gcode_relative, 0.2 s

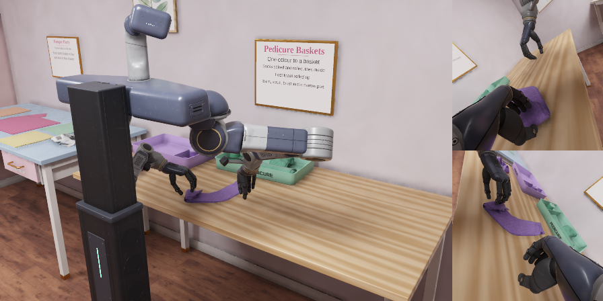R 422 -82 87, 0 0 -100, 68 73 0, 28, tips 15 25 125, 21 68 125, 4 69 125, -13 69 121, -28 71 109. L 391 191 40, 14 -29 -94, -52 79 -32, 34, tips 15 -22 124, 21 -72 125, 4 -71 125, -13 -72 122, -28 -74 109. Base. Camera -741 -921 751, 74 59 -32, 61 -79 -2

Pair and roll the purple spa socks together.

T1 G91 G1 X0.0 Y0.0 Z0.0 A0.0 B0.0 C0.0 S28.8
T2 G91 G1 X0.1 Y0.0 Z-11.6 A-0.8 B-0.5 C-0.1 S34.2
